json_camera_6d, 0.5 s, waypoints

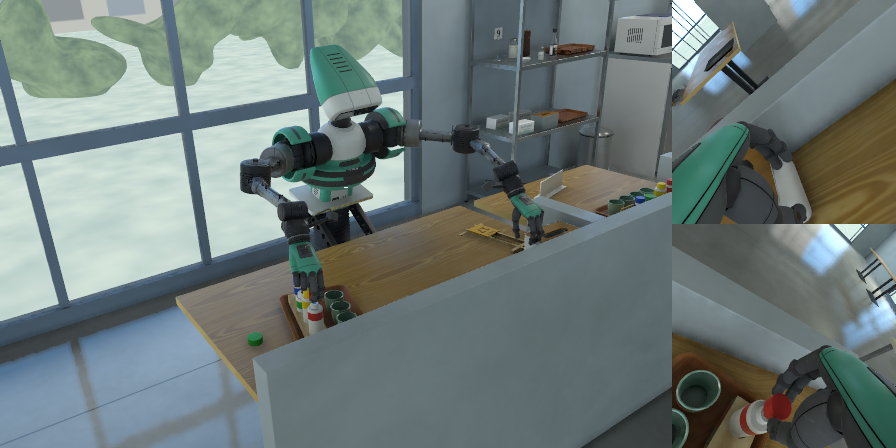R -56 180 1552, 5 92 39, 31 36 -88, 21, tips 14 27 124, 24 63 125, 6 63 125, -10 43 56, -22 42 51. L 602 43 1919, 7 93 36, -52 -28 81, 47, tips 15 -16 125, 24 -77 125, 7 -77 125, -10 -40 66, -22 -39 60. Base. Camera 913, -6 -92 -39
{"right": {"position": [-0.056, 0.180, 1.552], "rotation": [0.950, -0.165, 0.265, 0.308, 0.361, -0.880], "gripper": 0.021, "thumb": [0.014, 0.027, 0.124], "index": [0.024, 0.063, 0.125], "middle": [0.006, 0.063, 0.125], "ring": [-0.010, 0.043, 0.056], "little": [-0.022, 0.042, 0.051]}, "left": {"position": [0.602, 0.043, 1.919], "rotation": [-0.849, 0.249, -0.466, -0.524, -0.275, 0.806], "gripper": 0.047, "thumb": [0.015, -0.016, 0.125], "index": [0.024, -0.077, 0.125], "middle": [0.007, -0.077, 0.125], "ring": [-0.010, -0.040, 0.066], "little": [-0.022, -0.039, 0.060]}, "base": [0.000, 0.000, 0.000]}

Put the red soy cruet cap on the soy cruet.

{"right": {"position": [-0.056, 0.181, 1.552], "rotation": [0.950, -0.165, 0.265, 0.308, 0.362, -0.880], "gripper": 0.006, "thumb": [0.017, 0.042, 0.120], "index": [0.022, 0.054, 0.123], "middle": [0.006, 0.056, 0.122], "ring": [-0.010, 0.043, 0.056], "little": [-0.021, 0.041, 0.051]}, "left": {"position": [0.596, 0.039, 1.915], "rotation": [-0.848, 0.250, -0.467, -0.524, -0.275, 0.806], "gripper": 0.047, "thumb": [0.015, -0.016, 0.125], "index": [0.024, -0.077, 0.125], "middle": [0.006, -0.078, 0.125], "ring": [-0.010, -0.040, 0.066], "little": [-0.022, -0.039, 0.060]}, "base": [0.000, 0.000, 0.000]}
